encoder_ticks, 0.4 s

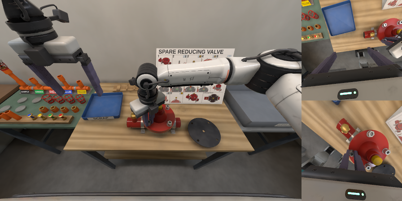R joints 93 12 -98 99 -89 82 -128, 397 10 132, 1 0 -100, 57 -82 0, 18. L joints 134 51 -116 108 -62 92 -130, 409 250 319, 0 0 -100, -1 -100 0, 128. Torso joints 394. Base. Head 0 48. Camera 149 0 561, 67 0 -74, 0 -100 0
3101,2184,937,3172,1036,2986,593,18,3578,2627,726,3273,1344,3092,573,128,394,0,0,2048,2048,2594

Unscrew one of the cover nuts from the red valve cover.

3107,2186,942,3179,1045,2993,599,0,3579,2628,726,3274,1344,3092,574,128,394,0,0,2048,2048,2594
